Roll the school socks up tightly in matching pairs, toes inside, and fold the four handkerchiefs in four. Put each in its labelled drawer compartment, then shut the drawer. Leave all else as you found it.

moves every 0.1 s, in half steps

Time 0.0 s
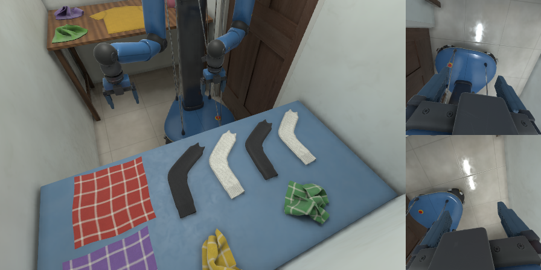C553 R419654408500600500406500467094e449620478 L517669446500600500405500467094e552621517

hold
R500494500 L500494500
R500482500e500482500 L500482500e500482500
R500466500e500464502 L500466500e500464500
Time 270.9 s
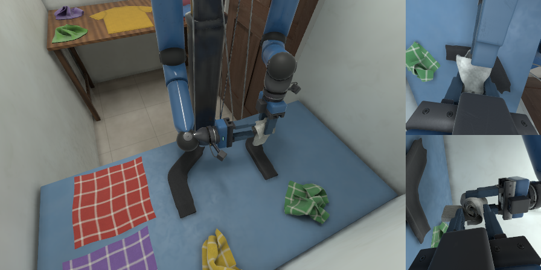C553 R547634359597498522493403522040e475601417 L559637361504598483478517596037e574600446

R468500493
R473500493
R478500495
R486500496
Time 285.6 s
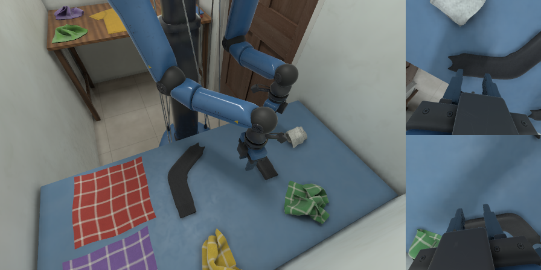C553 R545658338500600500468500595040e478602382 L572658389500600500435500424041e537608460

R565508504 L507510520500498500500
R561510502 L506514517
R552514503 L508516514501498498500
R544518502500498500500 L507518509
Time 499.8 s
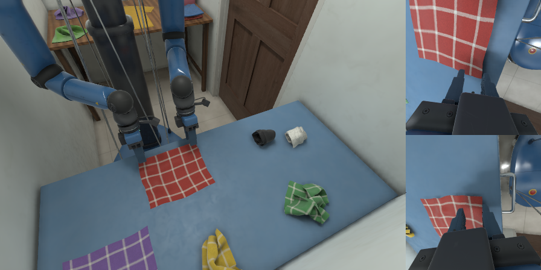C553 R447664345512595473463530588036e367610397 L493664365512595473462530588036e472604461

R519504458522500510506 L516504455522500510506
R522502451524500511500 L519504447524500511500
R523502449522500510506 L520504445524500511506
R520502456522500510500 L517502453522502510500
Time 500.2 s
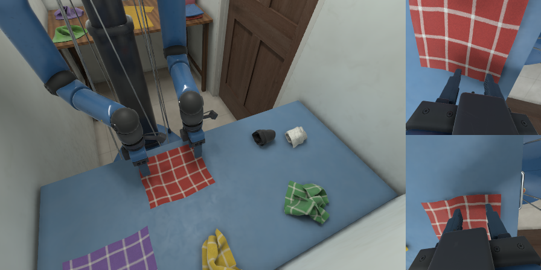C553 R451665334505599490461511591048e382610388 L497665353504599490461511591048e475610440

R513502469522500510500 L512502466522500510500
R507508481516500508500 L507508481517500506500
R502516494 L503518492509500503500
R499520502502500501500 L500522500
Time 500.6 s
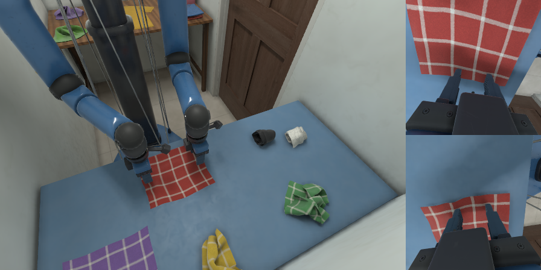C553 R453668330500600500461500592048e390609381 L498668349500600501461499592048e478611427

R499522504 L497522503
R500516500 L497514501
L500506500
hold
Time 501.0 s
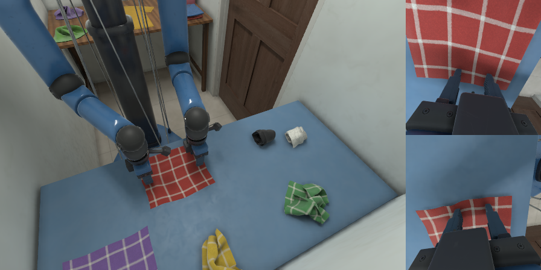C553 R453671331500600500461500592048e391609381 L498671350500600501461500592048e478611427

hold
hold
R499500502 L500500500
R499502502 L500502500
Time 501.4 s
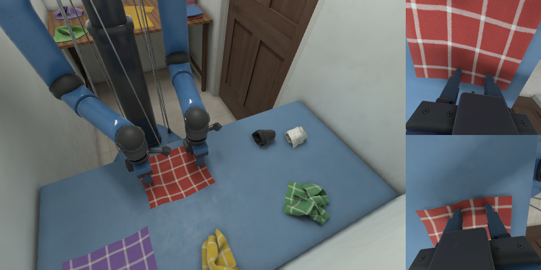C553 R453671331500600500461500592048e390609381 L498671350500600501461500592048e478611427

R500504500 L500506500
R500506500 L500506500
R500504500 L500506500
R500502500500500500491 L500504500500500500491
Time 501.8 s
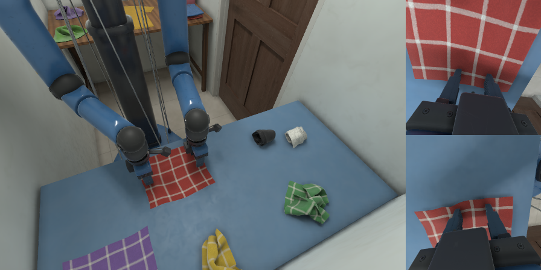C553 R453672331500600500461500592048e390609381 L498673350500600501461499592048e478611427

R500502500 L500502500
hold
L500504500
hold
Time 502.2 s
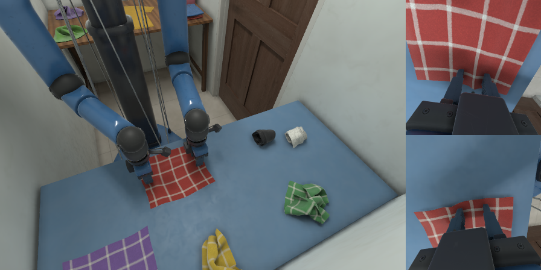C553 R453672331500600500461500592039e391609381 L498673349500600500461500592039e478611427

R500502500 L499506502
R500504500500500500491 L499506502502500501490
hold
R500500500500500500490 L499506502502500501490
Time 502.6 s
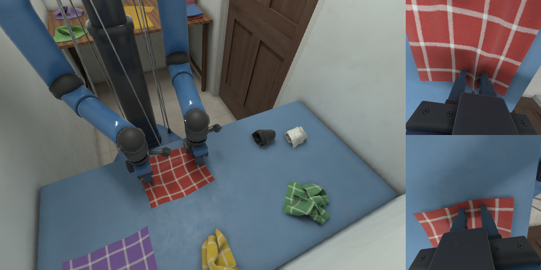C553 R453673331500600500461500592023e391609381 L498673349500600500461500592022e478611426

R500502500 L499506504500500500490
L499506504
R500504500
R502504501500500500490 L499506502501500503490
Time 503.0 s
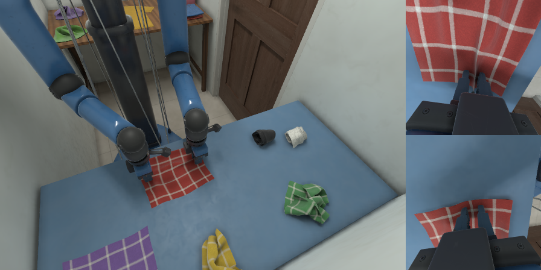C553 R453673331500600500461500592013e391609381 L498673350501600500461500592012e478611427

R500504500502500501490 L499506502501500503490
R501504498502500501495 L499506502502500501495
R501504498500500500495
R500504500500500500495
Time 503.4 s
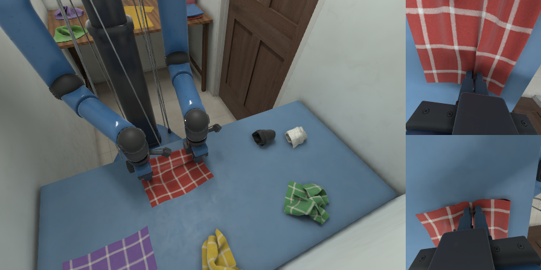C553 R453673331500600500461500592010e391609381 L498673350500600500461500592008e478611427

hold
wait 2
R500506500 L500508500
hold
L500506500
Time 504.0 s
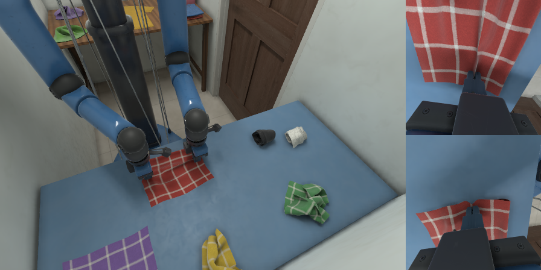C553 R453673331500600500461500592001e391609381 L498673350500600500461500592002e478611427

hold
R500504500
hold
hold
R500506500
hold
hold
R500504500 L500508500
hold
hold
R500506500 L500506500
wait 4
R500504500
L500508500
hold
R500506500 L500506500
hold
hold
hold
L500508500
hold
R500504500 L500506500
hold
R500506500
hold
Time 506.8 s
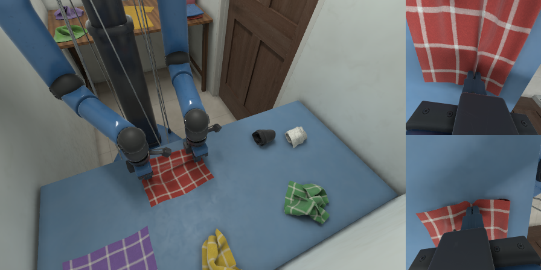C553 R453673331500600500461500592001e391609381 L498673350500600501461500592002e478611427

hold
L500508500
hold
hold
R500504500 L500506500
hold
R500506500
hold
hold
L500508500
hold
hold
R500504500
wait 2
R501492498500500500507
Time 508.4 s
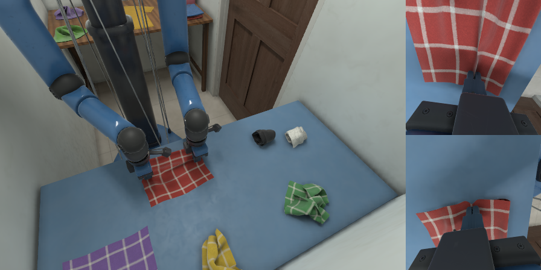C553 R453673331500600500461500592001e391609381 L498673350500600500461500592002e478611427

R501486498500500500515
R503488499
R500494500500502500529
R501498498
